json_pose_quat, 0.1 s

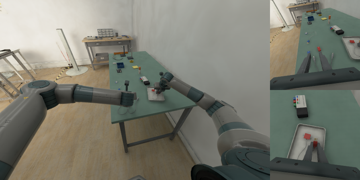R 698 -441 22, 45 -14 -88, -31 -95 0, 17. L 661 -116 106, 78 -11 -61, -14 -99 0, 36. Camera 138 -29 583, 74 -24 -63, -30 -95 0
{"right": {"position": [0.698, -0.441, 0.022], "rotation": [0.037, 0.959, -0.151, 0.239], "gripper": 0.017}, "left": {"position": [0.661, -0.116, 0.106], "rotation": [0.031, 0.896, -0.063, 0.438], "gripper": 0.036}}

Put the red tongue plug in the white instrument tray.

{"right": {"position": [0.698, -0.440, 0.023], "rotation": [0.040, 0.959, -0.150, 0.237], "gripper": 0.032}}
